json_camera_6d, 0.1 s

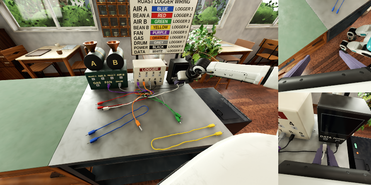R 283 -73 723, -7 21 98, 99 -7 9, 17. L -468 248 143, 10 58 81, 93 23 -28, 128. Base. Head -29 40. Camera 1302, 0 -76 -64
{"right": {"position": [0.283, -0.073, 0.723], "rotation": [-0.089, -0.976, 0.198, 0.993, -0.073, 0.089], "gripper": 0.017}, "left": {"position": [-0.468, 0.248, 0.143], "rotation": [0.350, -0.778, 0.522, 0.932, 0.232, -0.279], "gripper": 0.128}, "base": [0.000, 0.000, 0.000], "head": [-0.506, 0.700]}

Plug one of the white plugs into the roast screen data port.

{"right": {"position": [0.283, -0.076, 0.726], "rotation": [-0.090, -0.976, 0.199, 0.993, -0.073, 0.089], "gripper": 0.000}, "left": {"position": [-0.468, 0.248, 0.142], "rotation": [0.350, -0.778, 0.521, 0.932, 0.232, -0.279], "gripper": 0.128}, "base": [0.000, 0.000, 0.000], "head": [-0.506, 0.700]}
